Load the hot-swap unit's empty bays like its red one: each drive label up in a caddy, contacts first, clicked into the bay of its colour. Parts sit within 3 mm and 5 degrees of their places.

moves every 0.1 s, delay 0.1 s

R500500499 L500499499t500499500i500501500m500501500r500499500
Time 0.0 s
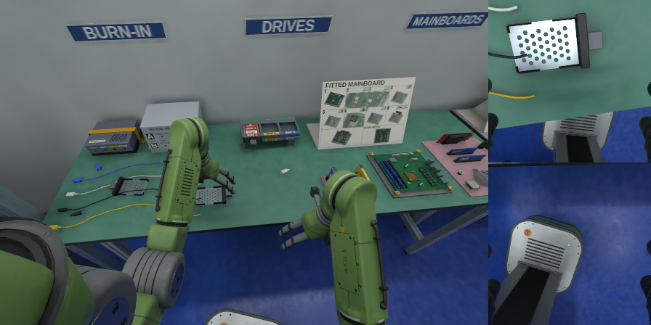C550 R550648302493600505599507511126t518426647i518574647m482574647r482426647e556616228 L477649346508599508600492496126t518574647i518426647m482426647r482574647e462612269

R505500502501502497500t500506500i500494500m500494500r500506500 L502499501503501502500t500494500i500506500m500506500r500494500
R512500506503504493500t500512500i500489500m500489500r500511500 L505498504508503505500t500488500i500512500m500512500r500488500
R519500510506506489500i500489500m500489500r500511500 L507497507513504507500t500489500i500512500m500512500r500488500
R524501512507508487500t500509499i500489499m500489499r500511499 L508496509515504508500t500491500i500511500m500511500r500489500
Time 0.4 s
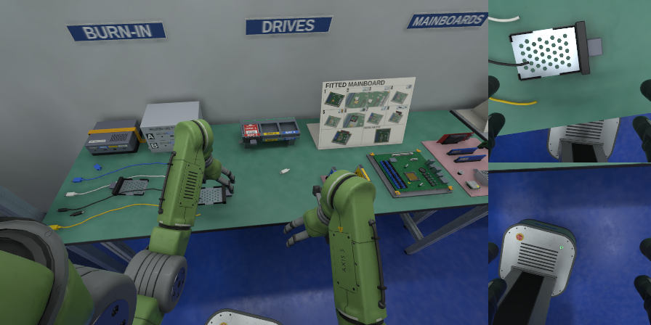C550 R554649304500600508600500507115t518435647i518565647m482565647r482435647e556616228 L478648347504599515600497492115t518565647i518435647m482435647r482565647e462614268

R527502513507509485500t500506500i500489500m500489500r500511500 L509496509516504509500t500494500i500511500m500511500r500489500
R527502514507508484500t500505500i500489500m500489500r500511500e500505502 L509496509516504508500t500495500i500511500m500511500r500489500
R526500515508508485500t500506500i500488500m500488500r500512500 L509495508516504506500t500495500i500504500m500504500r500496500
R524499515508508486500t500507500i500489500m500489500r500511500 L508494507514504505500t500493500i500504500m500504500r500496500
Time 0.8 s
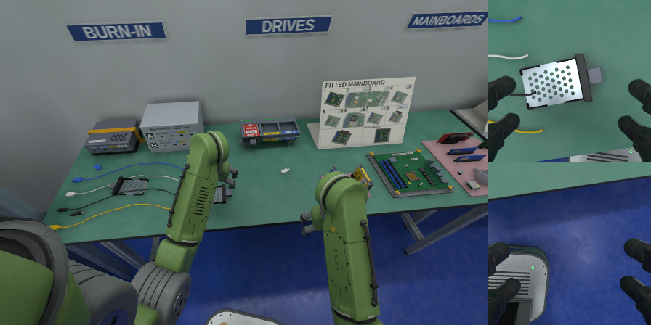C550 R566649311523596517597478494094t518443647i518553647m482553647r482447647e555619230 L481646353494593537599512488093t518557647i518448647m482448647r482552647e464619263

R521497513508506488500t500508500i500489500m500489500r500511500 L508493506514503504500t500496500i500501500m500501500r500499500
R517496511507504490500t500508500i500488500m500488500r500512500 L508493507516503504500t500495501i500516500m500516500r500484500
R516494512508504490500t500508500i500488500m500488500r500512500 L509492506518504503500t500501500i500502500m500502500r500498500
R519492515510505488500t500509500i500488500m500488500r500512500 L509490505519504503500t500499500i500501500m500501500r500499500
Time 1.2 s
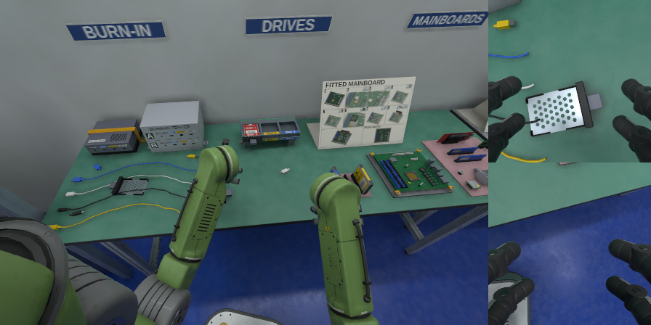C550 R575648317539589524592464482071t518452647i518539647m482539647r482461647e555622231 L485643357490581557597521486080t518551647i518455647m482455647r482545647e463624258

R521490518512505487500t500509500i500488500m500488500r500512500 L508489505519504503500t500498499i500494499m500494499r500506499
R521488521513504486500t500511500i500495500m500495500r500505500 L507490505519504502500
R520488522513503486500t500512500i500494500m500494500r500506500 L505491504517503502500i500498500m500498500r500502500
R519487523514503486500t500512500 L503493503516503502500
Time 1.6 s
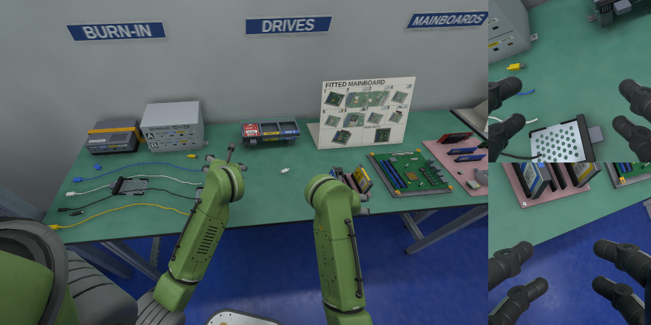C550 R585643326557574534582451469048t518464647i518528647m482528647r482472647e555626234 L489638360492563578595528488082t518549647i518451646m482451646r482549646e460629250

R518486524515502487500t500503499i500491498m500491498r500509498 L501493502516503501500
R517485525515500488500t500513496i500478492m500478492r500522492 L500493502516504501500
R515486524515498489500t500502499i500497499m500497499r500503499 L499493502517504502500
R512487523514497490500t500511498i500490497m500490497r500510497 L498493503518505502500
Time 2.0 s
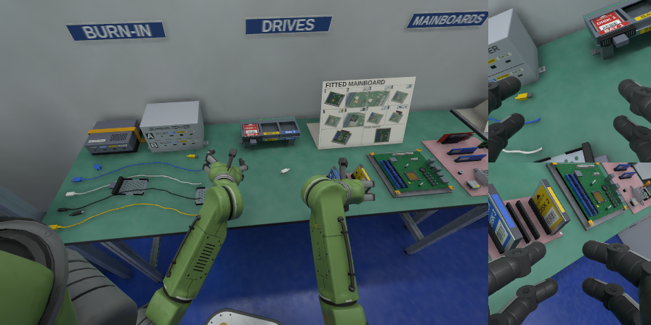C550 R593637337570554546571445456022t518476645i518514643m482514643r482486643e555630237 L489634362494543590594533490082t518549647i518451647m482451647r482549647e457633243

R510489522512497491500t500497502i500513504m500513504r500487504 L498493504518506503500
R508491520511496493500i500510503m500510503r500490503 L498494505518506503500
R508492521512495494500 L499495507518507503500
R509492525514493494500 L500496508518508504500
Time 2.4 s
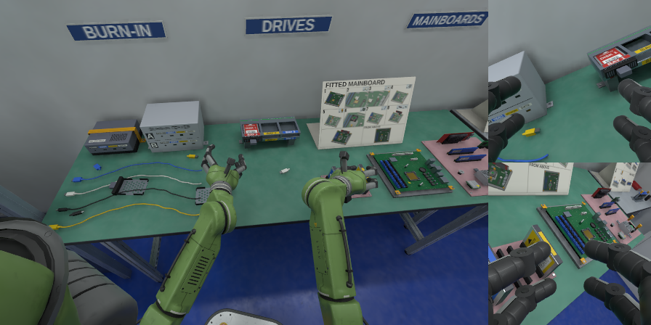C550 R598632347573537557567445450030t518476646i518522646m482522646r482478646e555633238 L489631364501518598592539492082t518549647i518451647m482451647r482549647e453636237

R510492528515491494500 L502496508517510504500
R511493529515490494500 L504497509515511504500
R513494527516489496500 L506497509513511504500
R514495524516488497500 L507497507511510504500
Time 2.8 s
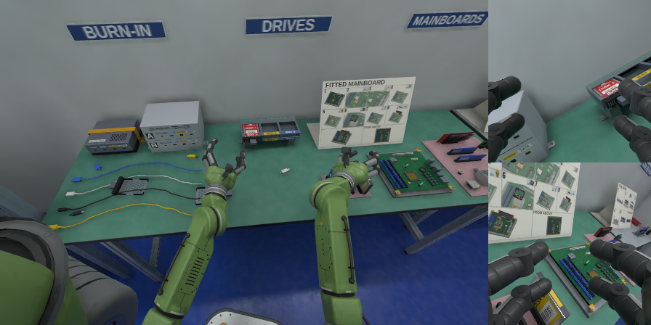C550 R602628361568517572569451447034t518475646i518525647m482525647r482475647e556636241 L491629368515496599588546488082t518549647i518451647m482451647r482549647e454639235

R516497519515488498500 L509497507509511504500
R517498515515488500500 L510497507509513504500
R519497511515487501500 L511496506509515505500
R520497506515487501500 L514497505508517505500
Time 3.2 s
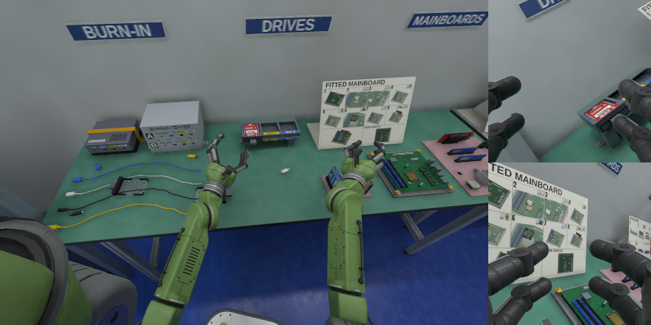C550 R609626369554499584577461449034t518475646i518525647m482525647r482475647e558638242 L495627372533484593582554480082t518549646i518451647m482451647r482549647e456636238

R521499501513486501500 L515499504507518506500
R522499498512485502500 L514499503506518506500
R521499493510485502500 L512499501504517506500
R516501489506485502500 L510500500503515506500
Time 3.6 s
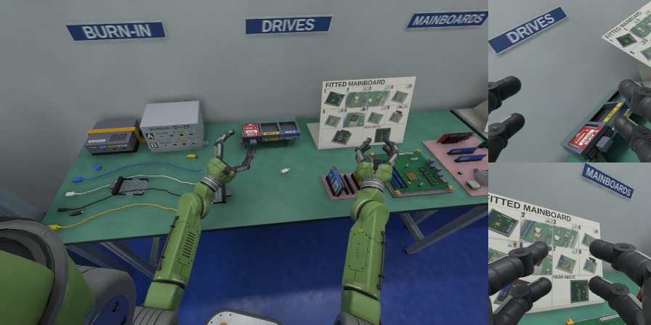C550 R617625370536483592587472460034t518475646i518525647m482525647r482475647e562638242 L502627373557479580570563466082t518549646i518451647m482451647r482549647e458630246

R510504487502485502500 L508500498502514507500
R507507488499486502500 L506500497502514507500
R506512488496486503500 L504501495501515508500
R504517487491486504500 L503503494500516509500
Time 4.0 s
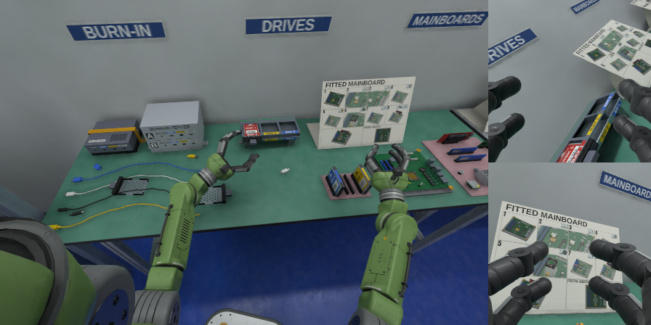C550 R621628366517482597595476479034t518475646i518525647m482525647r482475647e566629243 L506628372574483565556570455082t518549646i518451647m482451647r482549647e459629254

R503521486487488505500 L501503493499516510500
R501523486485490505500 L499503491499516510500
R501525485484491505500 L497503490499516511500
R501525484483492505500 L496503490499515511500
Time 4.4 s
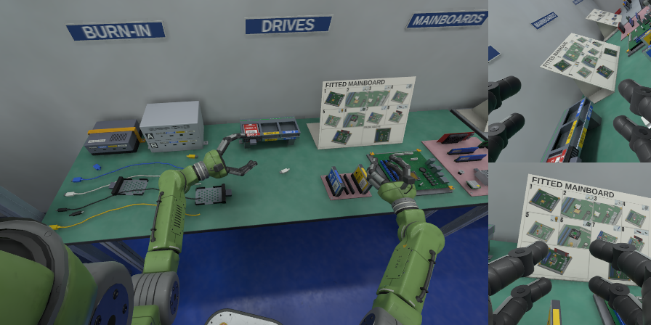C550 R622638360501501600598481499034t518475646i518525647m482525647r482475647e569623242 L507630368589495546533576444082t518549646i518451647m482451647r482549647e457627262

R502521485485494505500 L494503490499513511500
R502517488487497504500 L492504490498511510500
R503515488487499503500 L489504490498511511500
R504517484486499503500 L485504488498511513500
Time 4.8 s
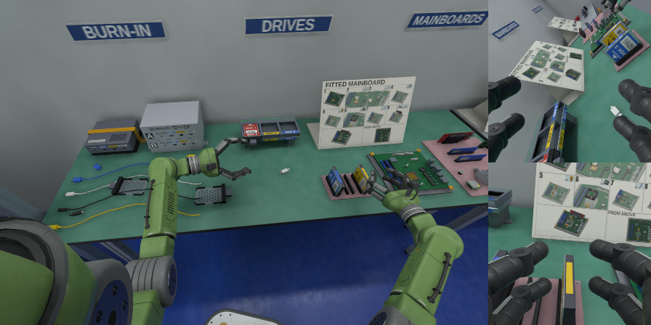C550 R623648354493522597599489510034t518475646i518525647m482525647r482475647e571619242 L504632364595511529510578438082t518549646i518451647m482451647r482549647e455624269

R505520481484500504500 L484504488498511513500
R506521479483501505500 L485504489498510512500
R505520488485501504500 L489503492498507509500
R502520503489501502500
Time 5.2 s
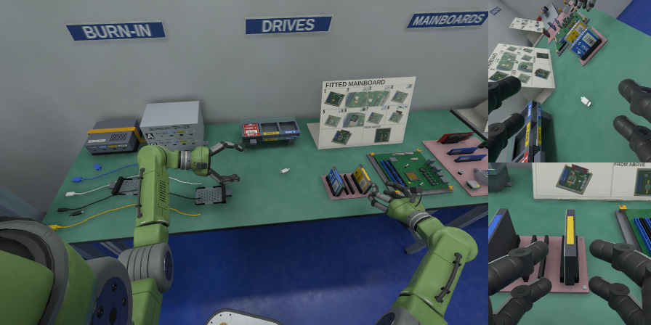C550 R625657346491543590599498511034t518475646i518525647m482525647r482475647e572615242 L498635359595528515487576436082t518549646i518451647m482451647r482549647e453620274

R500515509494501501500
hold
hold
hold
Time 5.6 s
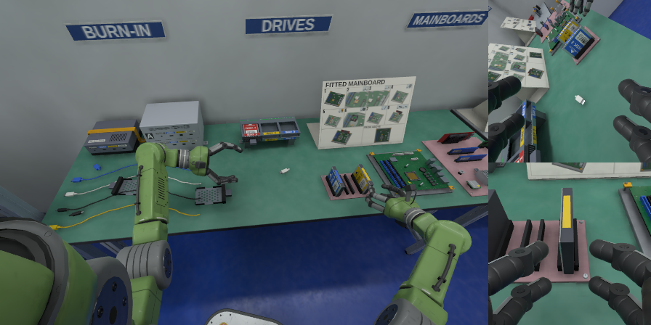C550 R625663349491550586599500510034t518475646i518525647m482525647r482475647e574614244 L497635359594531513485575435082t518549646i518451647m482451647r482549647e453620275

hold
hold
hold
L500499499
hold
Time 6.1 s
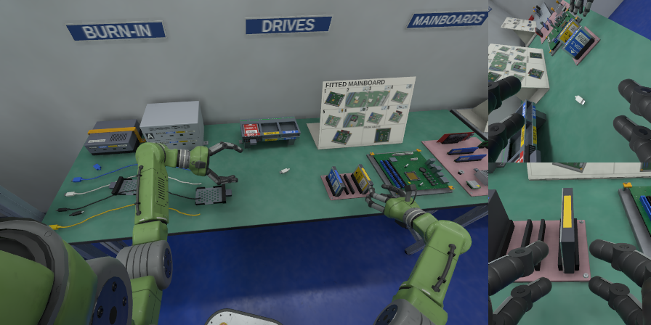C550 R625663349491550586600500510034t518475646i518525647m482525647r482475647e574614245 L497635359594530513485575436082t518549646i518451647m482451647r482549647e453620275

hold
R499500500
R497504509
R495510520
R496513525500501499500
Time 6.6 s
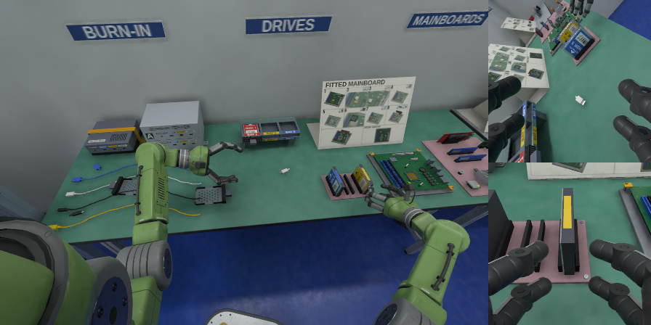C550 R625664350491550586600500510034t518475646i518525647m482525647r482475647e575615246 L497635359594530513485575436082t518549646i518451647m482451647r482549647e453620275

R497512522
R498507512e504506509 Le500499501
R499501503500500500500
R499499499 L499499497
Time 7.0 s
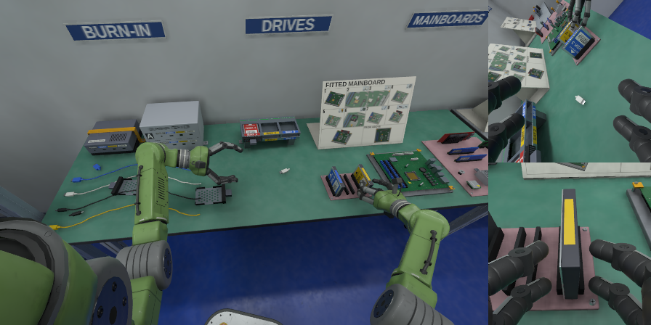C550 R624668359492550586600500509034t518475646i518525647m482525647r482475647e577616250 L497635358594531513485575436082t518549646i518451647m482451647r482549647e453619274

Rt500502500i500497500m500497500r500503500
Rt500504500i500495500m500495500r500505500
Rt500504500i500495500m500495500r500505500
Rt500504500i500495500m500495500r500505500
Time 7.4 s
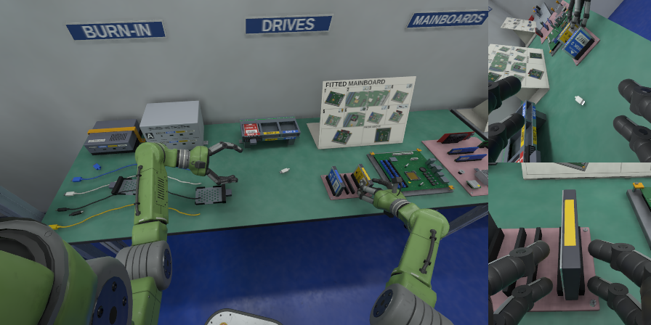C550 R624668360492550586600500509030t518477646i518523647m482523647r482477647e577617251 L497634358594530513485575436082t518549646i518451647m482451647r482549647e453619275

Rt500504500i500495500m500495500r500505500
Rt500504500i500495500m500495500r500505500
Rt500504500i500495500m500495500r500505500
Rt500504500i500495500m500495500r500505500
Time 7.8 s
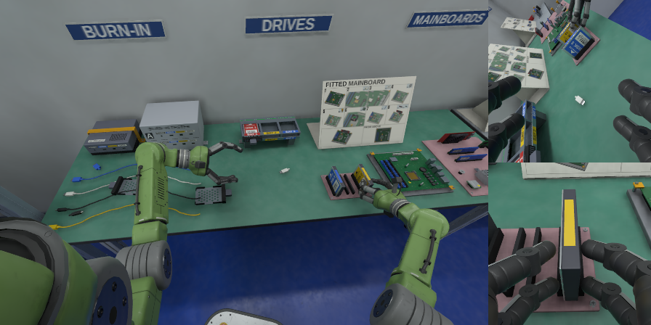C550 R623668359492550586600500509019t518482646i518517647m482517647r482483647e577617251 L497634358594530513485575436082t518549646i518451647m482451647r482549647e453619274

Rt500504500i500495500m500495500r500505500
Rt500504501i500495500m500499500r500501500
Rt500504499i500492497m500492497r500508497
Rt500515492i500475487m500475487r500525487
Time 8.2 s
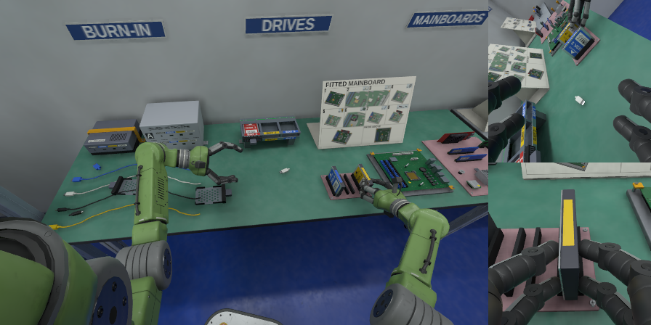C550 R624668359492550586600500509013t518486647i518514648m482514647r482486647e577617251 L497634358594530513485575436082t518549646i518451647m482451647r482549647e453619275

Rt500525485i500463476m500462476r500538476
Rm500464477
Rt500526484i500461474m500461474r500539474
Rt500527484i500460473m500460473r500540473
hold
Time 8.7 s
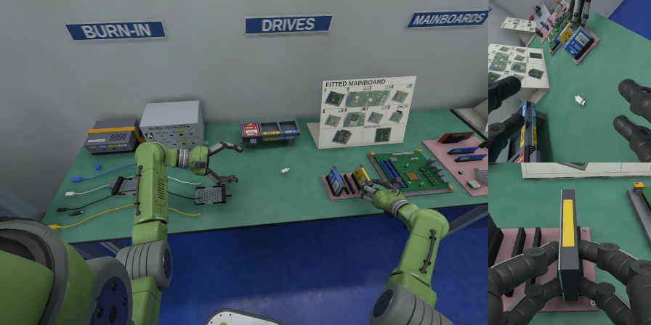C550 R623668359492550586600500509008t518488645i518512646m482512646r482488646e577617251 L497634358594530513485575436082t518549646i518451647m482451647r482549647e453619274

R500497499i500460472
R500486499r500540473
R499474499
R493468504499498501500
R485467510498495503500
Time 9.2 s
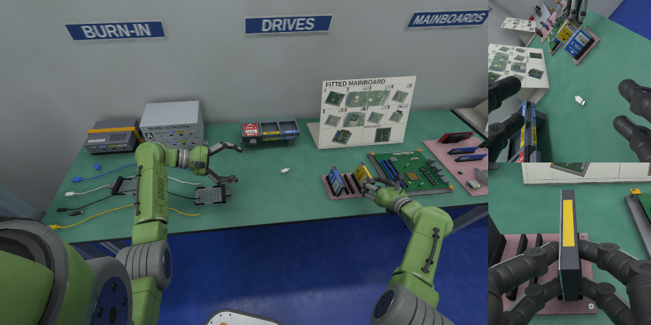C550 R623663359492550586600500509008t518488645i518512646m482512646r482488646e577615250 L497634358594530513485575436082t518549646i518451647m482451647r482549647e453619274

R476467518496491505500
R467469524495488506500
R462470525494486507500
R459473523493485507500
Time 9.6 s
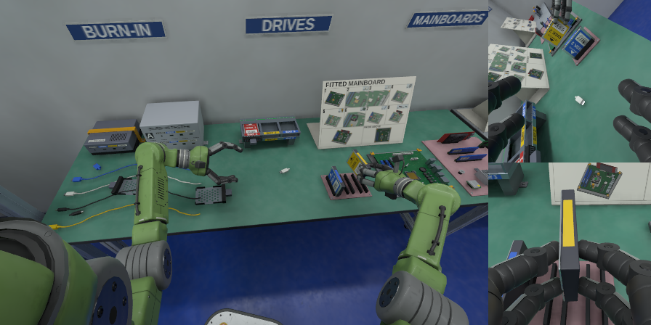C550 R613650367479554581598507521008t518488645i518512646m482512646r482488646e578608256 L497634358594530513485575436082t518549646i518451647m482451647r482549647e453619275

R457476519493484508500
R455479514493484508500
R454482510493484508500
R452484507493484508500
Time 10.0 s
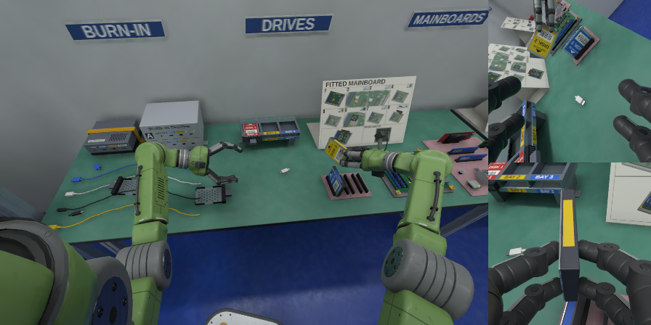C550 R595641375456559568589520540008t518488645i518512646m482512646r482488646e581599267 L497634358594531513485575436082t518549646i518451647m482451647r482549647e453619274

R452487504493484508500
R451490503493484509500
R451492501493484509500
R451494498493484508500
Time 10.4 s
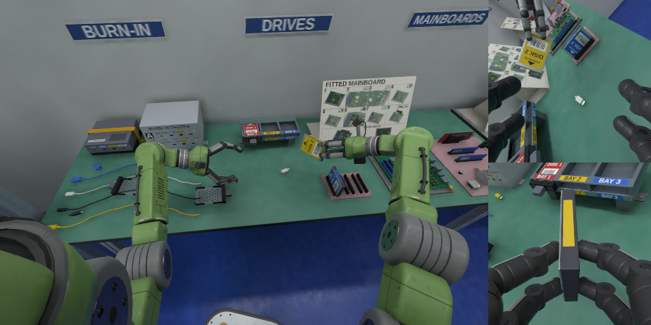C550 R573635377435559548574535557008t518488645i518512646m482512646r482488646e580593278 L497634358594530513485575436082t518549646i518451647m482451647r482549647e453619274

R450496495493485508500
R449498492493485509500
R449502487493485508500
R450505484493485508500
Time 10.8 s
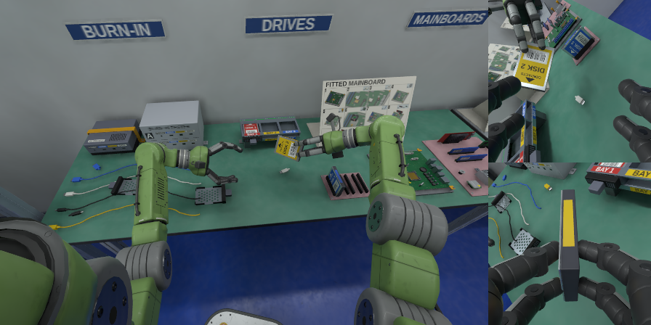C550 R551634375420554525555550567008t518488645i518512646m482512646r482488646e576591287 L497634358594530513485575436082t518549646i518451647m482451647r482549647e453619274

R451509480493485508500
R454511478494486507500 L500499499
R461511479495489506500
R470508483496492505500
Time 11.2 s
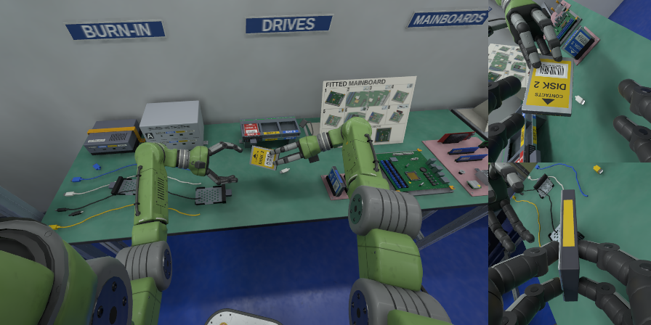C550 R530638367412547502534562571008t518488645i518512646m482512646r482488646e569593292 L497634358594530513485575436082t518549646i518451647m482451647r482549647e453619274

R484504490498495503500
hold
R501499498
hold
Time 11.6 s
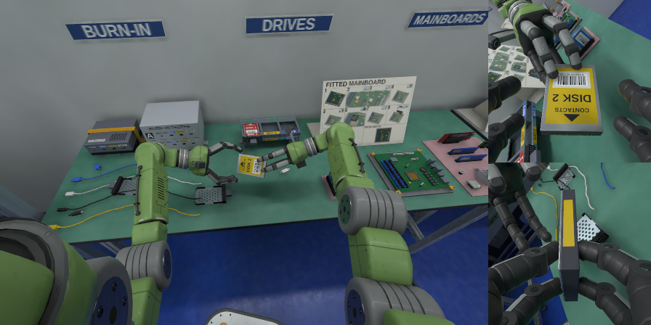C550 R522640363410543493526566571008t518488645i518512646m482512646r482488646e566594293 L497634358594530513485575436082t518549646i518451647m482451647r482549647e453619274

R501499498500500501500 L502500499
L509504500
L517508501501500499500
L522509502
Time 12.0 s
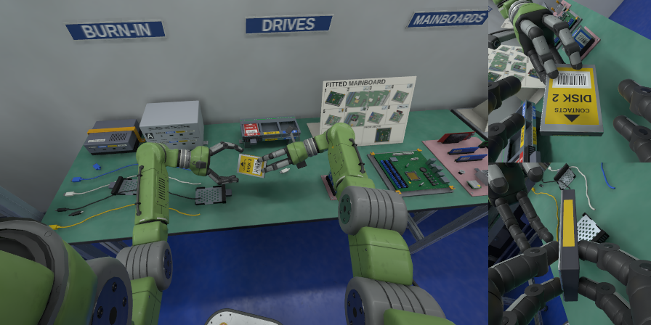C550 R522640363410542493525566571008t518488645i518512646m482512646r482488646e566595293 L499635358594530513485575436082t518549646i518451647m482451647r482549647e454619274

L523509502
L522507502
L518505501
L510502500
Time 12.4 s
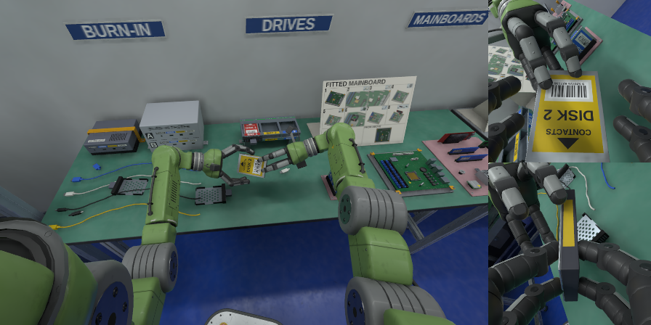C550 R522640363410542493525566571008t518488645i518512646m482512646r482488646e566594293 L508639360595529513485575436082t518549646i518451647m482451647r482549647e456621274

L503500499
hold
Lt500497500i500502500m500502500r500498500
Lt500491500i500508500m500508500r500492500
Lt500488500i500511500m500511500r500489500
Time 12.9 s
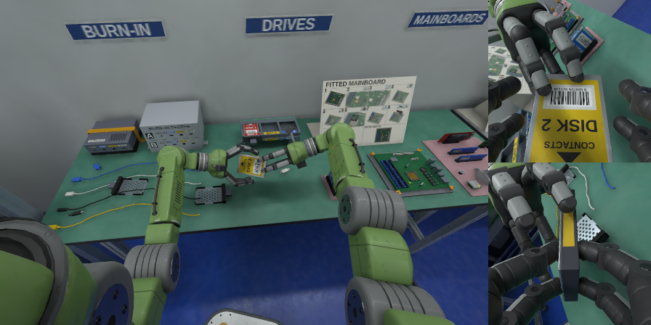C550 R522640363410542493525566571008t518488645i518512646m482512646r482488646e566595293 L511640360595529513485576436082t518548646i518451647m482451647r482549647e457622274

Lt500499500i500501500m500501500r500499500
Lt500493499i500514498m500514498r500486498
Lt500482497i500529494m500530494r500470494
Lt500468492i500545485m500546485r500454485
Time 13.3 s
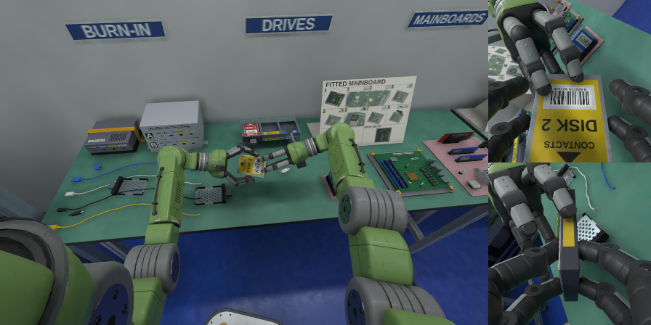C550 R522640363410542493525566571008t518488645i518512646m482512646r482488646e566594293 L511640360595529513485576436066t518541646i518459647m482458647r482542647e457622274

Li500535487
Lt500514503i500480505m500504500r500496500
Lr500496500
Lm500505500r500495500
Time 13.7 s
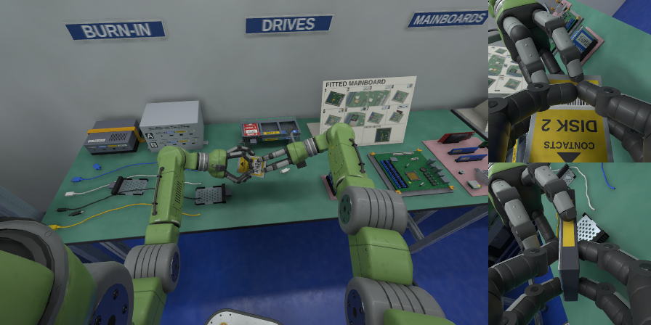C550 R522640363410542493525566571008t518488645i518512646m482512646r482488646e566595293 L511640360595529513485576436003t518515641i518495637m482460646r482540646e457622274

Li500486502m500507500r500493500
Lm500508500r500492500
Lm500509500r500491500
Lm500509499r500490499
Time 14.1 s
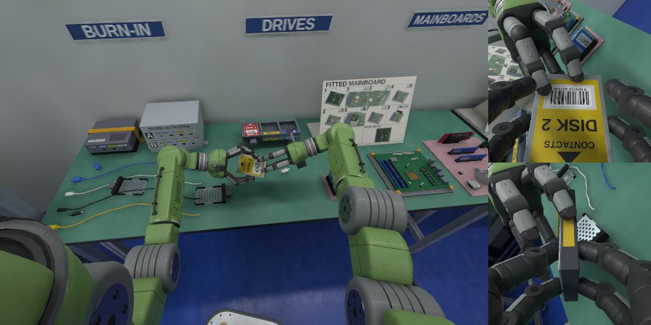C550 R522640363410542493525566571008t518488645i518512646m482512646r482488646e566595293 L511640360595529513486576436057t518537647i518464647m482459647r482541647e457622274

Lm500510499r500489499
Lm500511499r500488499
Rt500521489i500467481m500468482r500532482
Rt500507497i500488495m500488495r500512495 Lm500512499r500487499
Rt500499500i500501500m500500501r500499500 Lm500513498r500486498
Rt500499500m500501500 Lm500514498r500485498
Rt500499500i500501500m500502500r500499500
Rt500498499i500501499m500502499r500499499 Lm500515498r500484498
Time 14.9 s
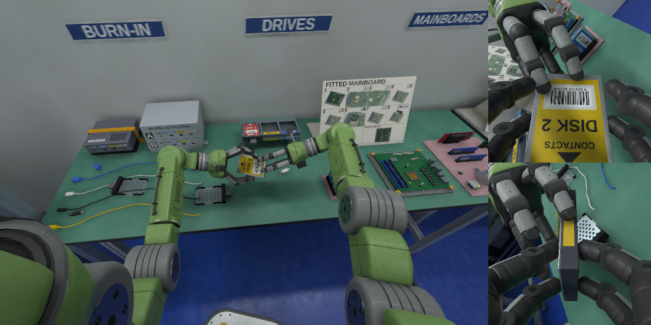C550 R522640363410542493525566571013t518485646i518514647m482514647r482485647e566594293 L511640360595529513485576436057t518537647i518464647m482460647r482541647e457622274

Rt500494500i500506500m500506500r500494500 Lr500483498
Rt500492501i500509500m500508500r500491500 Lm500516498r500482497
Rt500495501r500493500 Lm500517497
Rt500497501i500504500m500504500 Lr500481497
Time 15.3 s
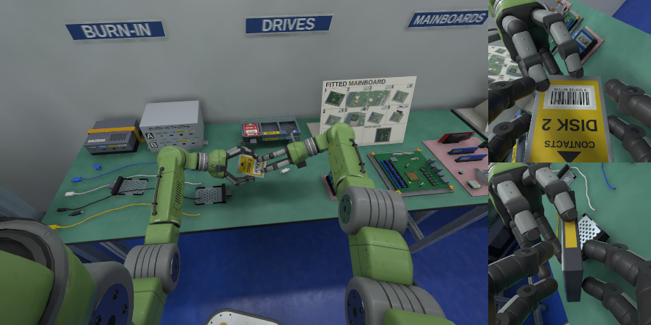C550 R522640363410542493525566571026t518479646i518521647m482520647r482479646e566594293 L511640360595529513485575436057t518537647i518464647m482460647r482541647e457622274

R501499498m500501500r500499500 Lm500518497r500480497
R506496499e503503501 L495498498m500518497r500479496
R512493499 L488497497499499500500m500519497
R515492499 L479502496494497501500r500478496
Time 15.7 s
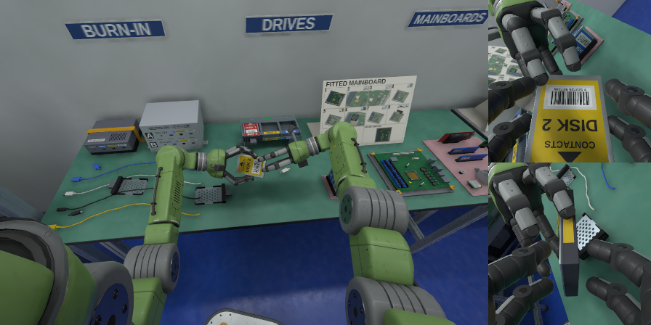C550 R524638363410542493525566571029t518478647i518523647m482523647r482477646e567594293 L509639360595530513486575436057t518537647i518464647m482460647r482541647e457621274

R516491500 L472507495489496502500m500520497r500477496
R516492500 L466512495486495502500m500521496r500476495
R514492500 L463513495484494502500
R509495499 L462514495483494503500m500522496r500475495
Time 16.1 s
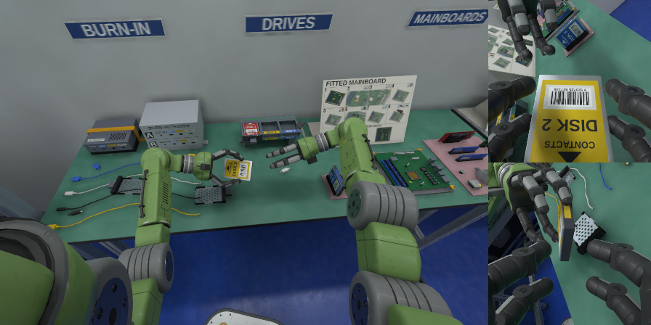C550 R530635364409542493525566571029t518478647i518523647m482523647r482477646e570592294 L496643359593534514489563423058t518537647i518464647m482460647r482540647e454620273

L462515495483494503500
L461515495483493503500m500523496r500474494
L463514495484494503500m500524495r500473494
L469511496487495503500
